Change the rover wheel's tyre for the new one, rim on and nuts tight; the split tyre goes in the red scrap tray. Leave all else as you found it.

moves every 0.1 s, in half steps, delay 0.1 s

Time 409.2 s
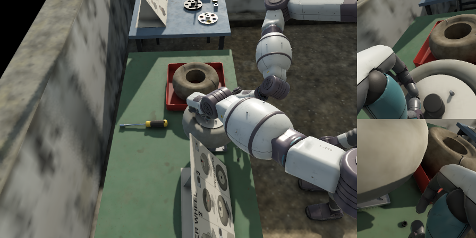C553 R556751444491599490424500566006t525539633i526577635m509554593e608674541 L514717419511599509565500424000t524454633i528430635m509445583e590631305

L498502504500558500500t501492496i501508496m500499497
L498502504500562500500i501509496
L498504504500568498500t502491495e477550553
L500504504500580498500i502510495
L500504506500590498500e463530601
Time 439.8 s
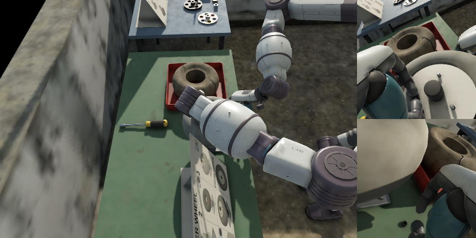C553 R556751444491599490424500566006t525539633i526577635m509554593e608674541 L514717419514599500516498401002t525458633i527427635m509445580e584648316

L502500496502436502500t499499500i500499500m500501507
L502498498502440504500m500501509e517438468
L502498498502444504500m500500508
L504498498502450502500m500499505
L504498498502452502500m500499504e506466494
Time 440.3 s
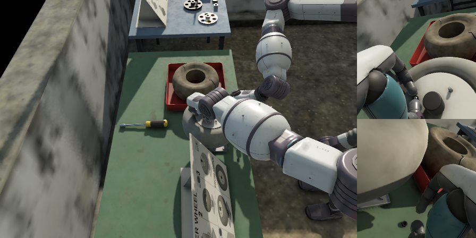C553 R556751444491599490424500566006t525539633i526577635m509554593e608674541 L514718419511599508567499426001t524458633i527426635m509446589e589633305

L504498498500454502500e506498490
L502500500500468502500m500500502
hold
hold
hold
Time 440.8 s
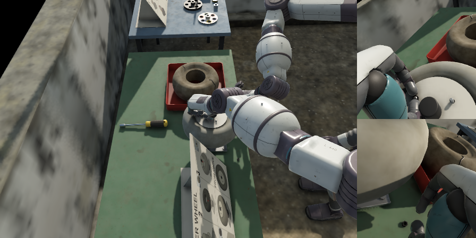C553 R556751444491599490424500566006t525539633i526577635m509554593e608674541 L515717418507599512585500447001t524457633i527426635m509446592e591630304

Lt501498500i500503500m500500501
L498498500t501495500i501505500
hold
Lt500496500i500499500
L500502500500502500500t500501500i500501500
L500502500t501498498i501504498m500500498
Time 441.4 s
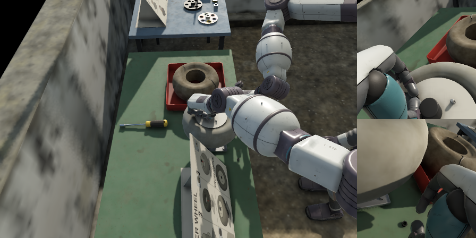C553 R556751444491599490424500566006t525539633i526577635m509554593e608674541 L514717419507599512585500447000t524454633i527429636m509446593e590629304

Lt501494496i501508496m500501496
Lt501496497i501506497
Lt501494497m500500496
L500500500500504500500i501506497m500500496
L500500500498522498500t501496498i501504498m500500496e496492508
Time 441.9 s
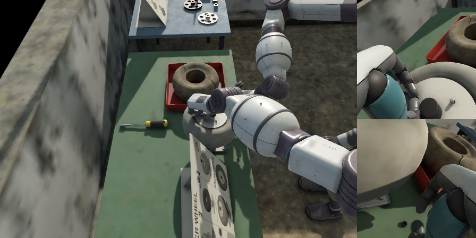C553 R556751444491599490424500566006t525539633i526577635m509554593e608674541 L514717419507599512584500446000t524454633i527430635m509446589e590630304

L500500500500540500500m500500496
L498500502502548500500t501495498i501506498m500500496
L498502502500550500500t501494497i501507497m500500496e498568498
L498502502500554500500t501493497m500500496
L498502502500560498500t501492496i501508496m500499497
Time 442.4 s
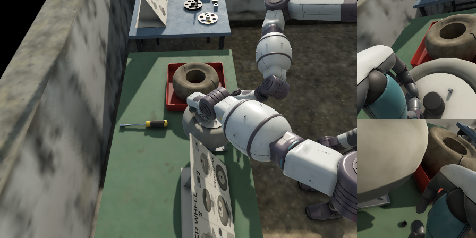C553 R556751444491599490424500566006t525539633i526577635m509554593e608674541 L514717419510599508561500421000t524454633i528430635m509446582e590637304

L498502502500562498500t501491495i501509495
L498504504500568498500m500498498
L498504504500578498500m500499499e468534579
L498504504500588498500
L498504506498596500500e459512621
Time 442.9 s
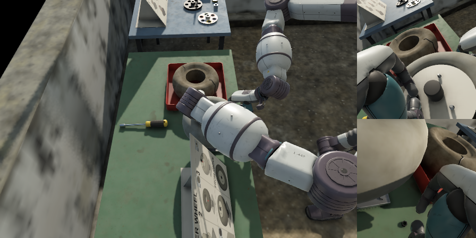C553 R557751444491599490424500566006t525539633i526577635m509554593e608674541 L514717419513599500502500400000t524454633i527430635m509444579e584651317

L500504506498602500500
L502504506496606500500e464494653
L502502506496596498500
L502502506496558498500
hold
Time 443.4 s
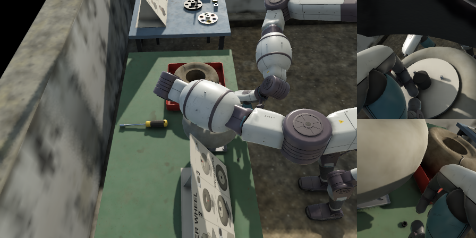C553 R556751444491599490424500566006t525539633i526577635m509554593e608674541 L514717420508599491421501439000t524454633i527430635m509444579e576652351

hold
hold
L500500500500500500500
hold
hold
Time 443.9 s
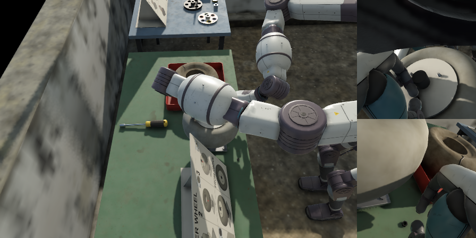C553 R556751444491599490424500566006t525539633i526577635m509554593e608674541 L514717420508599489416501446000t524455633i527430635m509444579e575652355

hold
L500500500498500500500t500492497i501507497
L500502500496492502500t500497499i500503499
L498502498496456502500t500501500i500499500
L496502496498416500500e519508387
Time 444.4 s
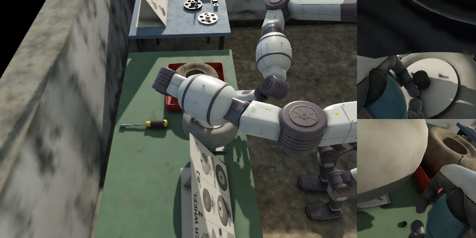C553 R556751444491599490424500566006t525539633i526577635m509554593e608674541 L514717420508599488418500443000t524455633i527431635m509444579e575652354

L498502490502398500500t500501500i500498500
L498500490504394502500t501501500i500498500e538502349
L500498492504398502500t500502500i499498500e542492363
L502496494504404502500e543472381
L502498496504416502500t500501500i500499500e537456405
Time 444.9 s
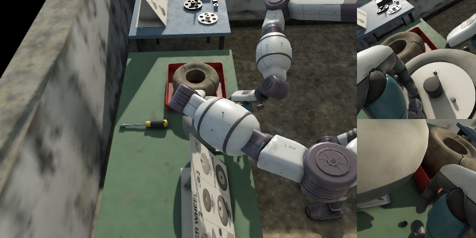C553 R556751444491599490424500566006t525539633i526577635m509554593e608674541 L514717419515599498500498400000t525457633i527428635m509444579e582652322

L502498496504430504500i500499500m500501506
L502500496502438504500m500500507
L502500496502440502500m500500507e517440468
L502500498502444502500m500500507
L504498498502448502500m500501506e512464482
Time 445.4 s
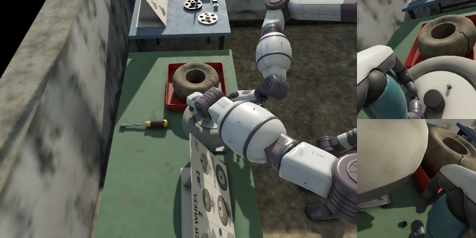C553 R556751444491599490424500566006t525539633i526577635m509554593e608674541 L514717419512599507560499420001t525458633i527427635m509445586e589639306

L506502498500448502500m500501506e511502480
L502500496500452502500m500500503e508522486
L500498500500472502500
hold
L500500502
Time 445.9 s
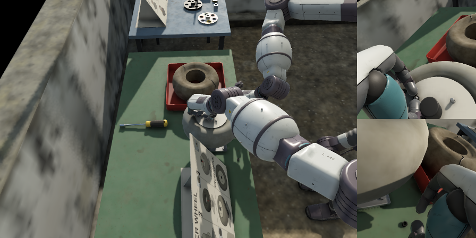C553 R556751444491599490424500566006t525539633i526577635m509554593e608673541 L515717418508599512585500447001t524457633i527427635m509445592e591637302

hold
Lt500498500i500502500
Lt500495500i500505500
hold
Lt500496500i500499500
Lt500501500i500501499
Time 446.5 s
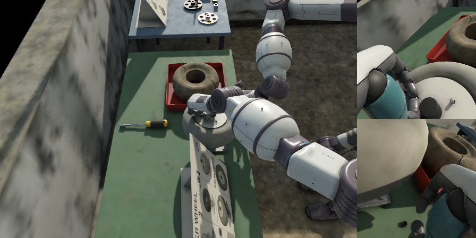C553 R556751444491599490424500566006t525539633i526577635m509554593e608674541 L515717419507599512585500447000t524454633i527429636m509445592e591637302

L500502500500502500500t501498498i501504498m500500499
Lt501494497i501508497m500501496
Lt501496498i501506498
Lt501495498m500500496
Lt501494497i501506497m500500496
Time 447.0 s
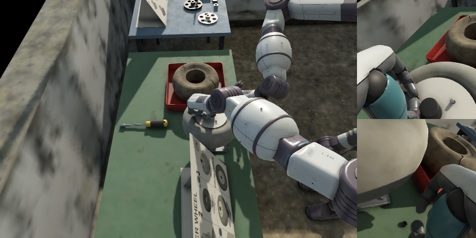C553 R556751444491599490424500566006t525539633i526577635m509554593e608674541 L514717419507599511584500446000t524454633i527430635m509446589e591637302

L500502500500506500500i501507497m500500496
L500502500500526500500t501493497m500500496e496492506
L498502502500544500500t502493496i502508496m500500496
L498502502500552500500
L498502502500556500500t502491495i502509495m500499497e490530516
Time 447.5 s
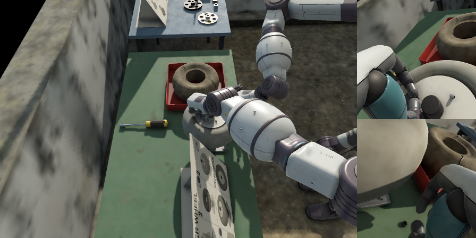C553 R556751444491599490424500566006t525539633i526577635m509554593e608674541 L514717419509599510573500432000t524454633i527430636m509446583e591637303

L498502502500558498500
L498502502500560498500
L498502502502564500500t501490495i501510495m500499498e479544543
L498502504500572500500
L498502504498582498500
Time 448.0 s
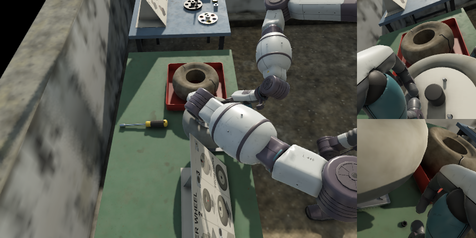C553 R556751444491599490425500566006t525539633i526577635m509554593e608674541 L514717419513599504532500405000t524454633i528430635m509445580e587647310

L498502506498592498500e461522611
L500504506498600498500
L502504506498604498500e462498647
L502504506498606498500
L502502506496582500500
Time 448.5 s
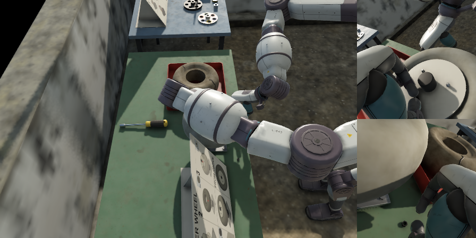C553 R556751444491599490425500566006t525539633i526577635m509554593e608674541 L514717420511599493442501419000t523454633i527430635m509444579e577653340

L500502504494540500500
L500502500
hold
hold
Lt501495498i501505498
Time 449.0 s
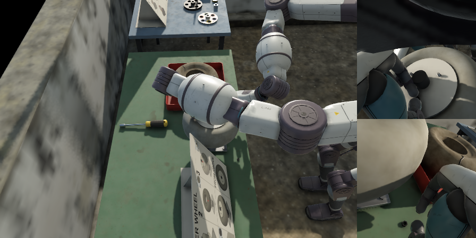C553 R556751444491599490424500566006t525539633i526577635m509554593e608674541 L514717420507599489416500446000t524455633i527430635m509444579e575652355

L500502498500492500500t499500500i500501500
L498502498500454500500t500501500i500499500e506500440
L496504494498416502500
L496502490500398502500t500501500i499497500e528504357
L498498490502394502500t500502500e538498351
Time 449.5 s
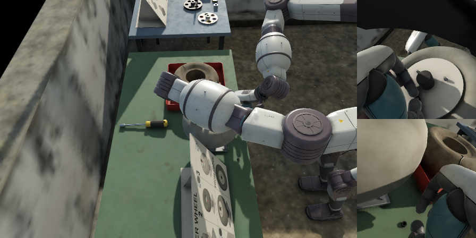C553 R556752444491599490424500566006t525539633i526577635m509554593e608674541 L514718420510599489438498422000t524456633i527430635m509444579e577652344

L500498492504398502500t500503500i499497500e544490361
L502498494506402502500t501501500i500498500e543474379
L502498494504414502500e537454405
L502498496504428502500m500501506
L502498498504436502500t499500500m500502509e521448455
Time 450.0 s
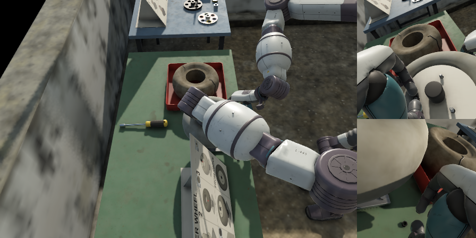C553 R556751444491599490424500566006t525539633i526577635m509554593e608674541 L514717419514599501523498403002t525457633i527426635m509444579e586646312

L502500496502440502500m500502509
L502498496502444504500m500500507
L504500498502448502500m500500505
L504498500500450502500e506466494
L504498500500454502500e506500490
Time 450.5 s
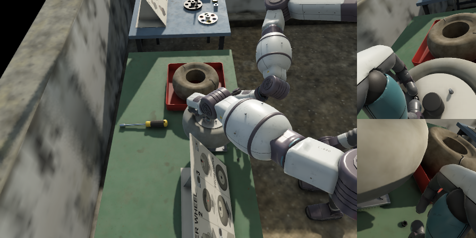C553 R556751444491599490424500566006t525539633i526577635m509554593e608674541 L514718419510599509571499429001t524457633i527426635m509446590e590631305

L500500498500470502500m500500501
L498498498500488502500t501500500
hold
hold
Lt501499500i500501500
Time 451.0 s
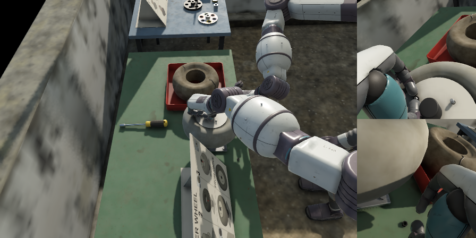C553 R556751444491599490424500566006t525539633i526577635m509554593e608674541 L514717418507599511585500447001t524457633i527426635m509446592e590631304

L502500500t500495500i500505500
hold
L500500500500502500500i501505500
L500502500t501496500i500500499
Lt501498498i501504498
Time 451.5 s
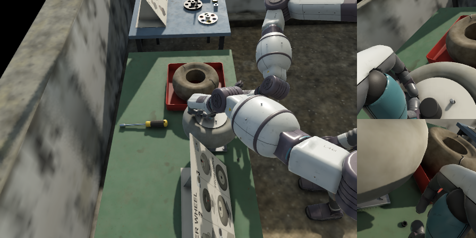C553 R556751444491599490424500566006t525539633i526577635m509554593e608674541 L515717419507599511584500446000t523454634i527429636m509446592e591631304

Lt501494496i501507496m500500497
Lt502492495i502510495m500501496
L500502500500502500500
L500502500500506500500t502491495i502510495m500500496
L500502500500522500500m500500496e498494504
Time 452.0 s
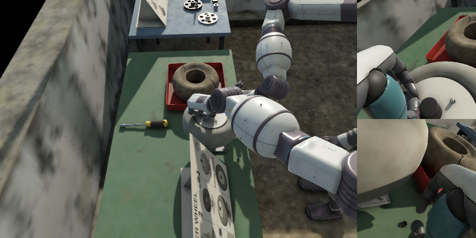C553 R556751444491599490424500566006t525539633i526577635m509554593e608674541 L514717419507599511584500445000t524454633i527429635m509447589e591631304

L500502502500540500500m500500496
L498502502500548500500m500500496
L498502502500552498500e498570500
L498502502500556498500m500500496
L498502502502558498500
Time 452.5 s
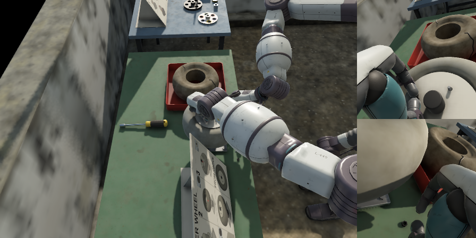C553 R556752444491599490424500566006t525539633i526577635m509554593e608674541 L514717419511599507556500417000t523454633i527430635m509446583e590638304

L498502502500560500500
L498502504500566500500t502490495m500498498
L500502504500578498500e468532577
L500502504500588498500
L500504506498596500500e459512621
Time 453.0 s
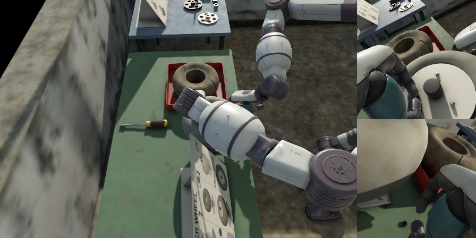C553 R556751444491599490425500566006t525539633i526577635m509554593e608674541 L514717419513599499494500400000t523454633i527430636m509445579e584652317

L502504506498602500500
L502502506496606498500e468492653
L502502506496596498500
L502502504496558500500
L502502502496520500500
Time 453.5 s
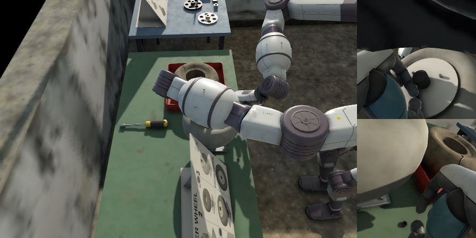C553 R556752444491599490424500566006t525539633i526577635m509554593e608674541 L514717420508599490418501443000t525454633i527430635m509445579e576653351

hold
hold
L500500500500500500500
hold
hold
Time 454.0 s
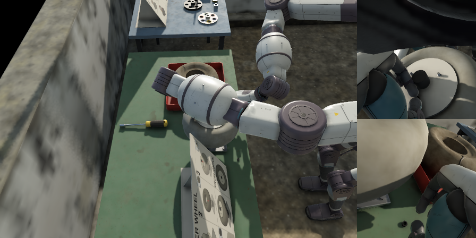C553 R556751444491599490424500566006t525539633i526577635m509554593e608674541 L514717420508599490416501446000t525454633i527430635m509445579e575653355

hold
L500500500500500500500
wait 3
L500502500498500500500t500490495i501508496
L500502498496492500500t500496498i500503499
L498504496498456500500t500501500i501500500
L498504494500416502500i500499500e515510384
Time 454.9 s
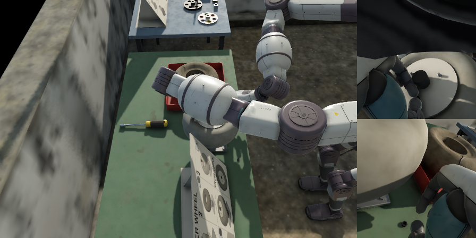C553 R556751444491599490424500566006t525539633i526577635m509554593e608674541 L514717420508599488418500443000t524454633i527430635m509445579e575653355

L498502492500398502500
L498500490502394502500t500501500i499498500e538506353
L500500492504398502500t500503500i499498500e544494361
L500500494506404502500i500498500e543474379
L502500496506416502500t501502500i500498500e537460405
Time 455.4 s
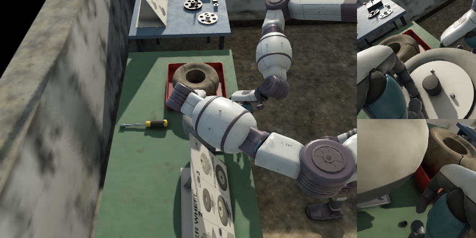C553 R556751443491599490424500566006t525539633i526577635m509554593e608674541 L514718419514599495483497402000t524456633i527428635m509445579e583653322

L504500496504430502500
L502498496504440502500m500500501
L502500496502442502500t500499500m500501506e519448461
L502500498502444502500m500501507
L504498500502446502500t499500500m500501507e510460484
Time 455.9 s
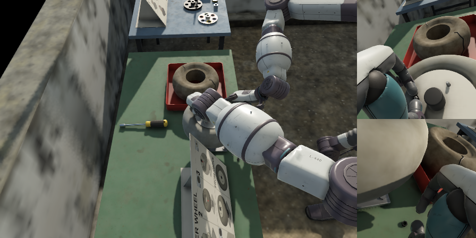C553 R556751444491599490424500566006t525539633i526577635m509554593e608674541 L514718418512599507555499416002t525458633i527426635m509445581e589641305

L504498498500446502500e512494482
L504500498500452502500m500500504e510522484
L502502498500472502500m500500504
hold
hold
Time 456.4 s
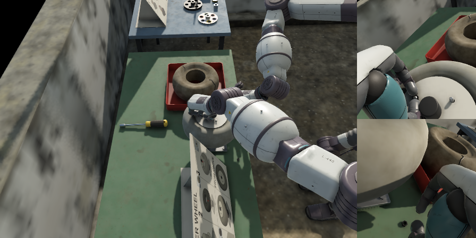C553 R556752444491599490424500566006t525539633i526577635m509554593e608674541 L515718418508599512585500447001t524457633i527426635m509446589e592639301

L500500502
Lt500498501i500501501m499500502
Lt500495501i500504501
Li500505500
Lt500495500i500503500
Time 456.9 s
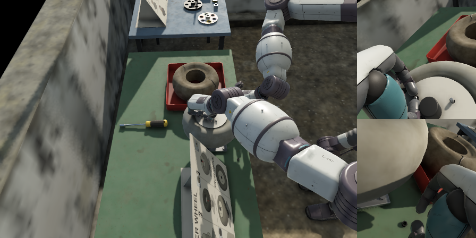C553 R556751444491599490424500566006t525539633i526577635m509554593e608674541 L515717418507599512585500447000t524456633i527427636m508446592e591639301

Lt500500499i500500499
L500502500500502500500t501497498i501505498m500500499
Lm500500498
L500500500i501505498m501500497
hold
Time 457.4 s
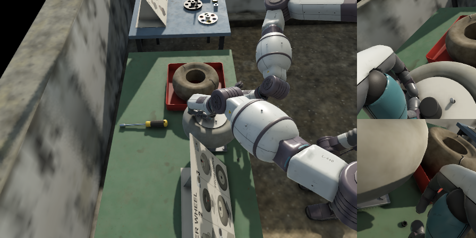C553 R556751444491599490424500566006t525539633i526577635m509554593e608674541 L515717418507599512584500446000t524454633i527429636m508446591e591639301

L500502500500502500500
L502502500500508500500m500500499
L500502500500526500500e496492506
L498502502500544500500
L498502502500552500500e492516512
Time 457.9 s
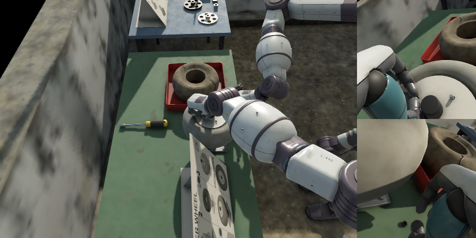C553 R556751444491599490424500566006t525539633i526577635m509554593e608674541 L514717418509599510576500435000t524453633i527429636m509446589e591638302

L498502502500556500500t501496498i501506498m500500499e490526516
L498502502500558500500
L498502504500560498500t501494497i501507497m500500498
L498502504500564498500e479544547
L500504504500574498500
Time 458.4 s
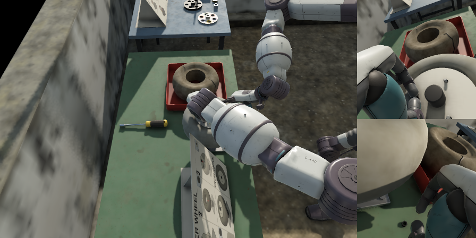C553 R556751444491599490425500566006t525539633i526577635m509554593e608674541 L514717419512599505537500407000t524454633i527430636m509446588e588646308

L500504506500584498500t501492496i501508496m500500499e464532591
L500504506500592498500
L502504506498598498500e460506631
L502504506498602500500t501490495i502509495m500499498
L504504506498602500500e470490643
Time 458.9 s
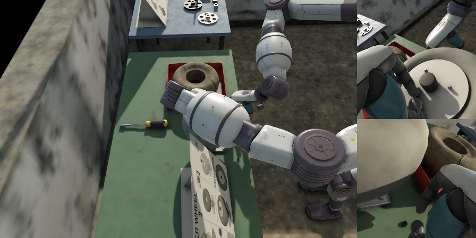C553 R556752444491599490425500566006t525539633i526577635m509554593e608674541 L514717420511599494451501413000t525454634i527429636m509446586e579653332

L504502504496568498500t501489495i502511495
L502502502494526498500
L502502500496506500500t501488494i502511495m500500499
hold
L500500500500500500500t500486493i502511494m500500498
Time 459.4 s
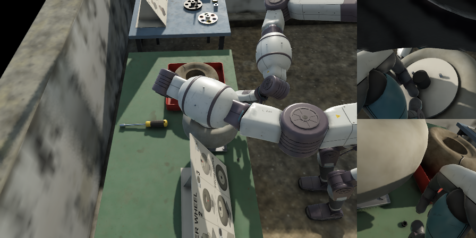C553 R556751444491599490424500566006t525539633i526577635m509554593e608674541 L514717420508599490420501440000t525454634i527430636m509445584e575652353

Li502512493
Lt501485492
Li503513492m500500499
hold
Lt500493497i501506497
L502502500498500500500t499500500i499500500m500500501
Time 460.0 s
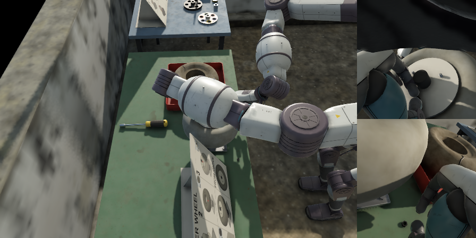C553 R556751444491599490424500566006t525539633i526577635m509554593e608674541 L514717421508599490420501440000t525454634i528430636m509445582e575652353

Lt499501500i499499500
L500504500498498500500t500501500
L498504500498472500500t501502500i500498500
L498502496500432500500t500503500i499497500e513506406
L498502490502408502500t500504500i499497500
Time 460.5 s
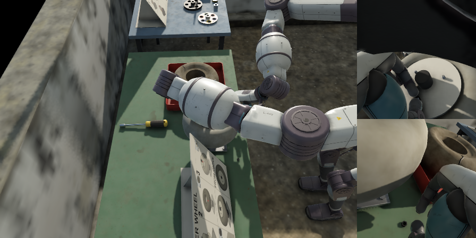C553 R556752444491599490424500566006t525539633i526577635m509554593e608674541 L514717421510599489430499428000t525456634i527429636m509445583e576652350

L500502488502398502500i499497500e534500355
L500500490502398502500e542492363
L500500494504402502500i499498501e545482377
L502500496506412502500e539460399
L504500494506426502500t500499500
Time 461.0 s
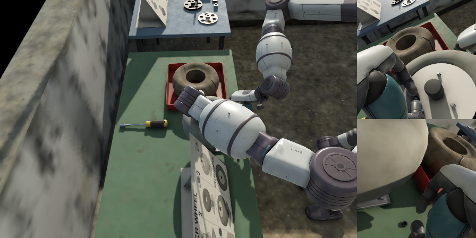C553 R556751444491599490424500566006t525539633i526577635m509554593e608674541 L514718419514599500515498401003t525459633i527426635m509445583e584650317

L502500494504436502500e523448451
L502500496502440502500i500499500
L502500496502444502500
L504502498502448502500i500500499m500501505
L504500498500450502500i500501500e508466490
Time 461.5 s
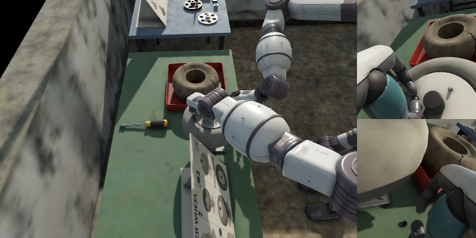C553 R556752444491599490424500566006t525539633i526577635m509554593e608674541 L514718419511599509567499425003t525458634i527425636m509445583e590635305

L504500498500452500500t499499500i500501500e506500490
L500500498500468502500m500500503
hold
hold
Lt501500500
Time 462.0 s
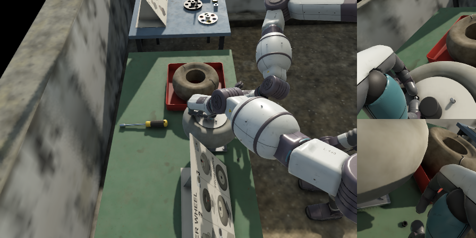C553 R556751444491599490424500566006t525539633i526577635m509554593e608674541 L515718418507599512585500447001t524457633i527426636m509446589e591632303

Lt500499500i500502500m499500503
Lt501496500i501505500
Lt501495500i501505500
Li501506500
Lt500496500i500500499
